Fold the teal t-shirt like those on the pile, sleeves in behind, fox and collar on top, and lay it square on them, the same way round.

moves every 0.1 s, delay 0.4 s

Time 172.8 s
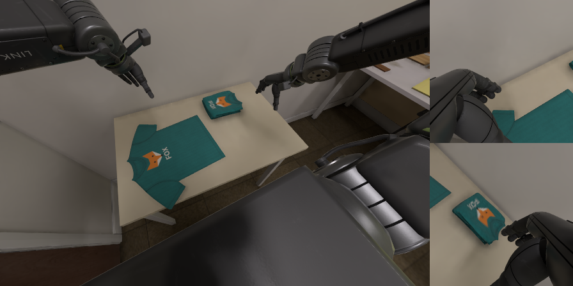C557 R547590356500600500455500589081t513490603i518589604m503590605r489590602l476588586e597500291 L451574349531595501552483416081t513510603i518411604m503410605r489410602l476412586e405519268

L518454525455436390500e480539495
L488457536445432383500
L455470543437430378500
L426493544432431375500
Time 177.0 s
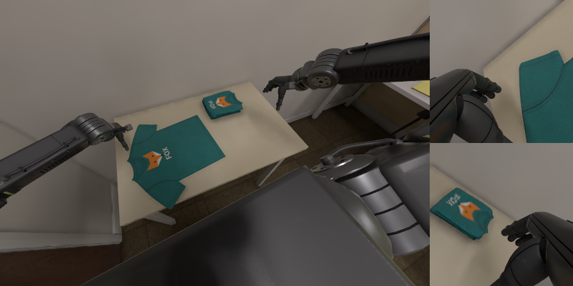C557 R555598366486599501472495596081t513490603i518589604m503590605r489590602l476588586e610518291 L408626337501600497550497413081t513510603i518411604m503410605r489410602l476412586e385569250

R406555517493492500500e450578562
R394542513496488496500e435561565
R388528510500485492500e424544564
R389514506504484489500e419528559
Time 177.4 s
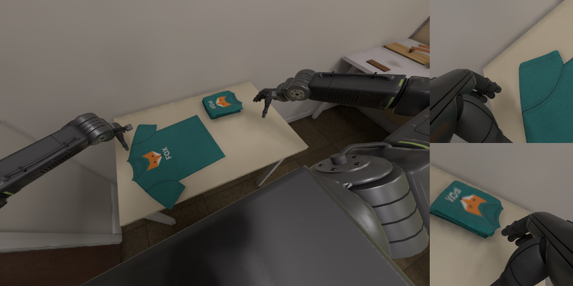C557 R549614372476597494480501598081t513490603i518589604m503590605r489590602l476588586e614547300 L408626337501600497550497413081t513510603i518411604m503410605r489410602l476412586e385569250

R396502504507484488500e418513552
R407493502509485487500e422502543
R421487501511487488500e429494534
R437485500511489489500e440491525
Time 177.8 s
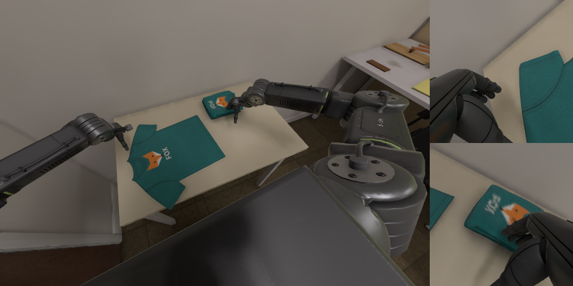C557 R520630376478596484470509595081t513490603i518589604m503590605r489590602l476588586e598569318 L408627337501600497550497413081t513510603i518411604m503410605r489410602l476412586e385569250

R454486500510492491500e454491517
R470490500507495494500e468492511
hold
R493496499
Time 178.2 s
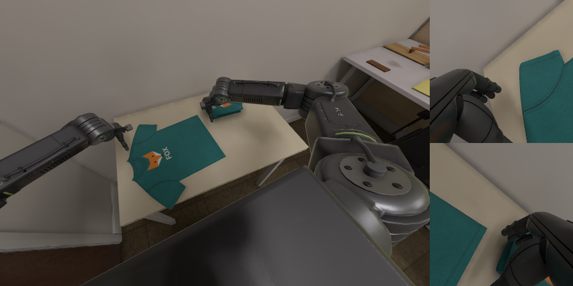C557 R489630378494599490455506589081t513490603i518589604m503590605r489590602l476588586e575572332 L408627337501600497550497413081t513510603i518411604m503410605r489410602l476412586e386569250

R498498499
hold
hold
hold
